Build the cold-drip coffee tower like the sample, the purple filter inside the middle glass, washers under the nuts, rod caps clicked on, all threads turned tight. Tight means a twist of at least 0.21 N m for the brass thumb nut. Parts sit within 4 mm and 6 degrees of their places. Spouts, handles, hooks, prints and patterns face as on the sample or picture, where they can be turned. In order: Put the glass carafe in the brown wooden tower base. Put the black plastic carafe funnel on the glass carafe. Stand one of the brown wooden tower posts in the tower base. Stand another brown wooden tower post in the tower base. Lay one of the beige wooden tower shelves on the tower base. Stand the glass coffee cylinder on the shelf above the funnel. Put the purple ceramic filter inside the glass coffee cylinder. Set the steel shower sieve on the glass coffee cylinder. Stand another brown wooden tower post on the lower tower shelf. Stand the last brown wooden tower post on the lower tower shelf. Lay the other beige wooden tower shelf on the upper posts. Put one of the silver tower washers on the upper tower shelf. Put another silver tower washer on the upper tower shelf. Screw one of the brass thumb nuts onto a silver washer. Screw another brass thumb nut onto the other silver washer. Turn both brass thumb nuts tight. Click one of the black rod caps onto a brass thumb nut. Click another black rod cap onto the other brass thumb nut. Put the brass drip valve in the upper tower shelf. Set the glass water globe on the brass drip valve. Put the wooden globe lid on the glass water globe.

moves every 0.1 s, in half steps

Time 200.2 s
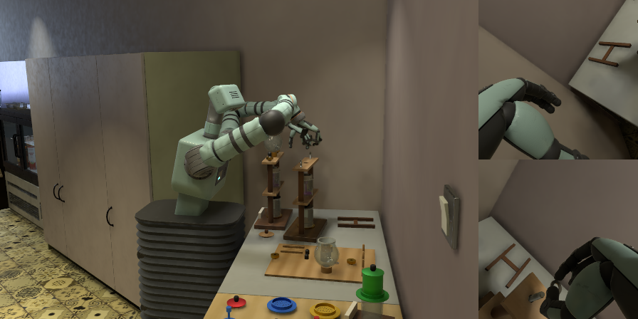C511 R572587759500600500598500478005t514526590i515549591m505537555e526551692 L569599837500600500410500543069t513501604i518420605m503421605e491562893

R495518497
hold
hold
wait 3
R497498496
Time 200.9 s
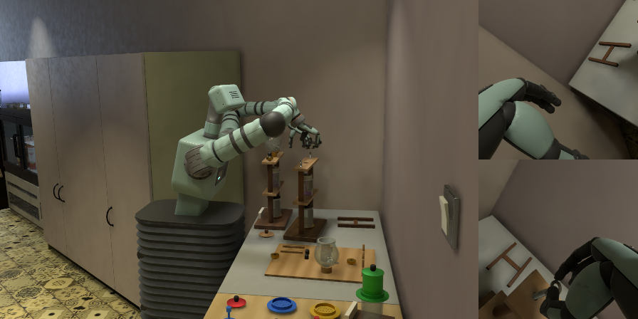C511 R572589759500600500598500478005t514526590i515549591m505537555e527553692 L569599837500600500410500543069t513501604i518420605m503421605e491562893

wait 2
R498496498
hold
R498498498
R496504499
R494510501
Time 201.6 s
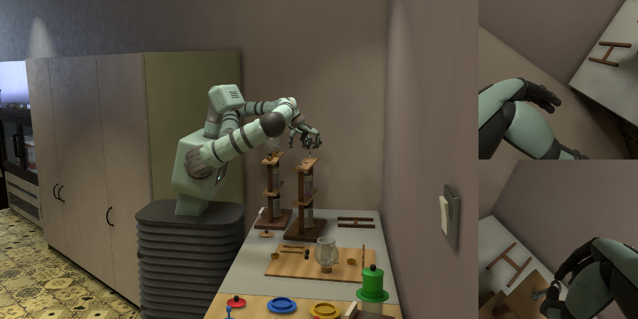C511 R572589759500600501598500478005t514526590i515549591m505537555e527553691 L569599837500600500410500543069t513501604i518420605m503421605e491562893

R496510501
R496506499
hold
hold
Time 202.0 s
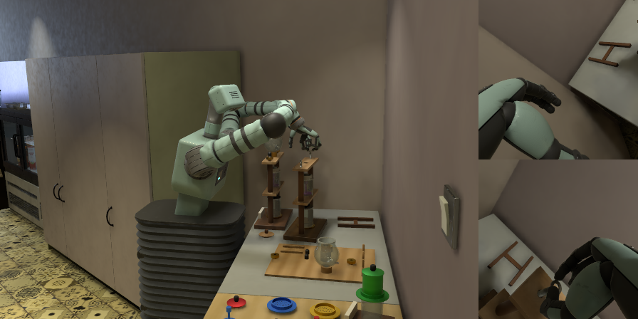C511 R571591759500600501598500478005t514526590i515549591m505537555e527554691 L569599837500600500410500543069t513501604i518420605m503421605e491562893

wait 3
R498498498
hold
R498500498
R498500498
R498500498
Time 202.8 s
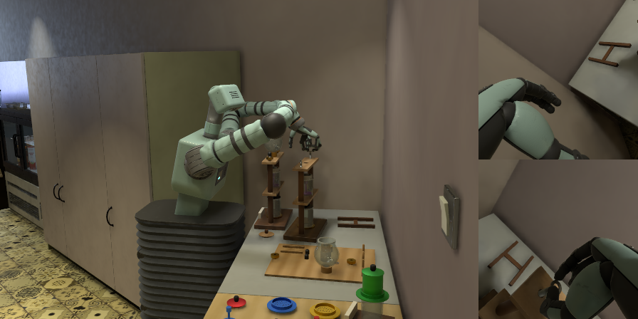C511 R572592759500600501598500478005t514526590i515549591m505537555e528554691 L569599837500600500410500543069t513501604i518420605m503421605e491562893

R498502498
hold
hold
hold
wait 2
